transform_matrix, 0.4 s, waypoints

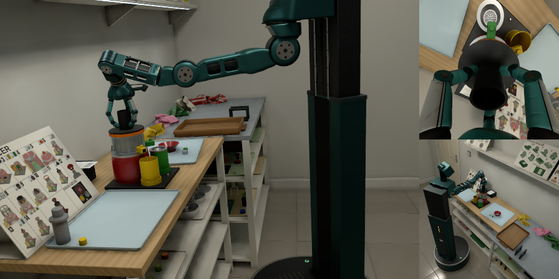R 638 -195 1010, 0 0 -100, 35 94 0, 45, tips 0 -31 152, 26 15 152, -26 15 152. Base. Camera 659 1332 1320, -21 -94 -26, -97 24 -9
matrix: -0.938 0.348 0.003 0.638 0.348 0.938 0.000 -0.195 -0.003 0.001 -1.000 1.010; gripper: 0.045; thumb: 0.000 -0.031 0.152; index: 0.026 0.015 0.152; middle: -0.026 0.015 0.152
base: 0.000 0.000 0.000

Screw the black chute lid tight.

matrix: -0.963 0.271 0.003 0.638 0.271 0.963 -0.001 -0.196 -0.003 0.000 -1.000 1.010; gripper: 0.030; thumb: 0.000 -0.020 0.149; index: 0.012 0.007 0.146; middle: -0.011 0.007 0.147
base: 0.000 0.000 -0.001
